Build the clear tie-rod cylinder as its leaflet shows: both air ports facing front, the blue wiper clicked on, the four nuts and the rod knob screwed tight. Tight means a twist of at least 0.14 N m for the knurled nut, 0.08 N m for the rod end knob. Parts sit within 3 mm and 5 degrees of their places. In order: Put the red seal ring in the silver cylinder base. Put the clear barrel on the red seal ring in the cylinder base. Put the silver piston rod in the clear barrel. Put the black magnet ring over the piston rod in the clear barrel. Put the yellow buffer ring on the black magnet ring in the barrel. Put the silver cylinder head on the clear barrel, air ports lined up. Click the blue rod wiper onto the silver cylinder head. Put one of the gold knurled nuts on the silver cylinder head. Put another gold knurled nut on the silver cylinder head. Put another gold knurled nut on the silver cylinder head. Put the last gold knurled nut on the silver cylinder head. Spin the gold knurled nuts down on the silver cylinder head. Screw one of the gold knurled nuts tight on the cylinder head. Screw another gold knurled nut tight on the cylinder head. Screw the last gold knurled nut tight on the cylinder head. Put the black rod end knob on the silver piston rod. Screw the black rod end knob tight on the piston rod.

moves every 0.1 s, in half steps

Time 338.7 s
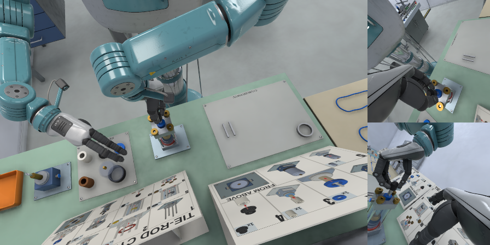C563 R440616295546588489571456445096t515488623i521606624m504606625e373580377 L469616315495594467487466407015t517469624i524440624m506437625e526552338

L496500500500504500500
hold
hold
hold
L500500500500500500500
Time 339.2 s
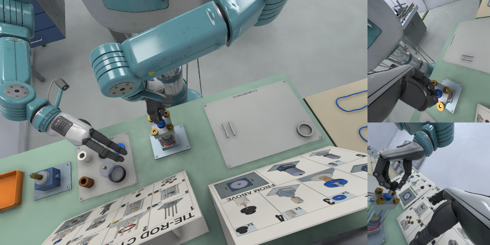C563 R440616295546588489571456445096t515488623i521606624m504606625e373580377 L469616315495594467485467407015t517469624i524440624m506437625e526552338

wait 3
Lt499484495i499506498m500509496
Lt500496499i500501500m500502499
Lt500501500i500499500m500499500
Lt500501500i500499500m500499500
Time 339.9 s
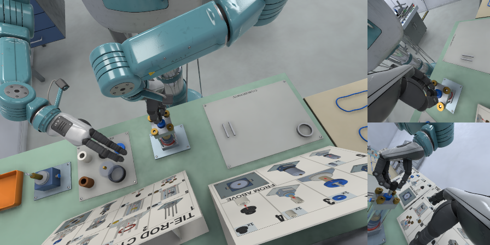C563 R440616295546588489571456445096t515488623i521606624m504606625e373580377 L469616315495594467485467407018t516471624i524439625m506436625e526552338

Lt500501500i500498500m500498500
Lt500502500i500497500m500497500
Lt499505500i500493500m500494500
Lt499506500i499492501m500494500
Lt499504500i500494501m500497500
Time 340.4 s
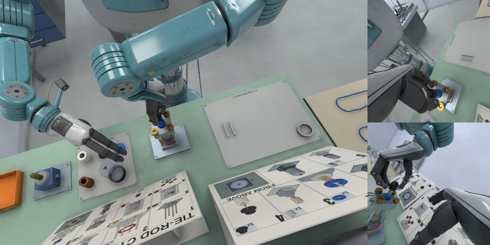C563 R440616295546588489571456445096t515488623i521606624m504606625e373580377 L468616315495594467485467407031t516476624i524431625m506430625e526552338

Li500498501
L498500501500492500500
L496500502498470501500i500501500
L494500501497444499500
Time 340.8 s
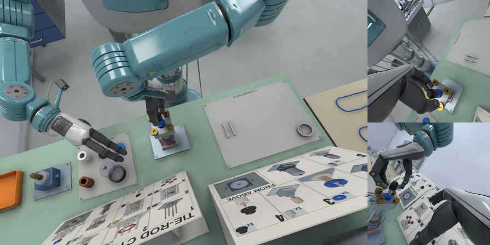C563 R440616295546588489571456445096t515488623i521606624m504606625e373580377 L468616315499594466499466406032t515477624i524430626m506430625e526553338

L493500499500416500500
L495500498500398500500
L495500498500392500500e529508508
L494500496500390500500
